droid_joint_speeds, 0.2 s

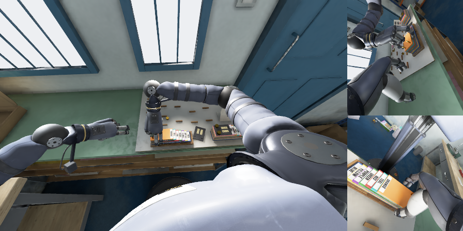R joints 60 28 -73 99 102 -95 -93, 377 -59 79, 3 5 -100, -95 31 -1, 73, tips 15 2 125, 24 90 126, 7 90 125, -10 40 60, -22 40 54. L joints 60 62 -77 124 81 -40 -46, 437 119 109, 38 -11 -92, 10 99 -8, 72, tips 15 -3 124, 24 -90 125, 6 -90 126, -10 -40 66, -21 -39 60. Torso joints 696. Base. Head -23 55. Camera 117 -28 597, 53 -22 -82, -39 -92 0

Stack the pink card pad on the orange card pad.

[0.02, 0.00, 0.02, 0.02, 0.03, -0.02, 0.03, 0.24, 0.000, 0.000, 0.000, 0.000, 0.000, 0.000, 0.000, 0.000, 0.000, 0.000, 0.000, 0.000, 0.004, -0.006, 0.026, 0.00, 0.00, 0.00, 0.00, 0.00, 0.00, 0.00, 0.25, 0.000, 0.000, 0.000, 0.000, 0.000, 0.000, 0.000, 0.000, 0.000, 0.000, 0.000, 0.000, 0.000, 0.000, 0.000, 0.000, 0.000, 0.000, 0.00, 0.00, 0.00]
